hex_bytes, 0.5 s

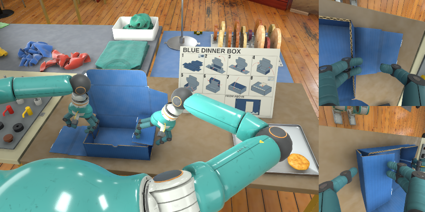R -76 720 649, -53 85 5, -84 -53 8, 66, tips 0 -42 142, 12 41 142, -12 41 142. L -356 732 722, -24 97 3, -96 -24 10, 36, tips 0 25 129, 12 -26 132, -12 -29 134. Base. Camera 805, -3 65 76, 100 5 0

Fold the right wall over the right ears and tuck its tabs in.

7F983583F9128087FF7AA8008008008007FE80E8008008008018097E2800800800BA28008008008008297EE8008347E5800800800
